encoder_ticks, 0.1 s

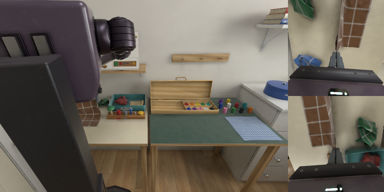R joints 74 7 -108 56 -59 -3 66, 550 -24 948, 6 7 -100, 96 -26 4, 2. L joints 66 17 -82 29 -69 -7 -6, 614 215 948, 1 -9 -100, -97 26 -3, 2. Torso joints 944. Base. Camera -431 -188 1482, 86 -19 -48, -23 -97 -2
2889,2123,819,2689,1376,2010,2804,2,2804,2236,1117,2382,1264,1970,1979,2,944,0,0,2048

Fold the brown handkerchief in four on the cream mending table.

2879,2124,809,2695,1404,1976,2806,0,2782,2261,1126,2425,1309,1957,1988,0,944,0,0,2048
